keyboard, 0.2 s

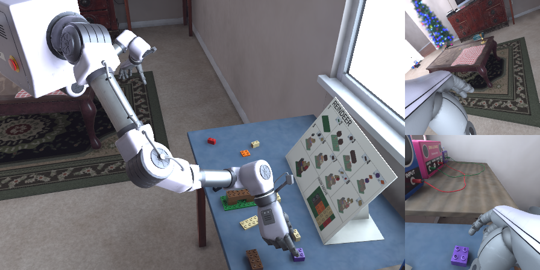R 241 864 657, 50 86 1, -9 7 -99, 43, tips 15 7 125, 24 86 126, 5 44 74, -11 40 66, -27 38 59. L -331 799 1561, 8 99 9, 76 0 -65, 96, tips 15 12 123, 26 -105 124, 5 -106 125, -16 -106 122, -40 -102 103. Base. Camera 1664, -1 59 81, 100 2 0

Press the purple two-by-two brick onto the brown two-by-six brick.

R> d9 f8 s5 x4 thumb 0 3 0 index 0 -4 0
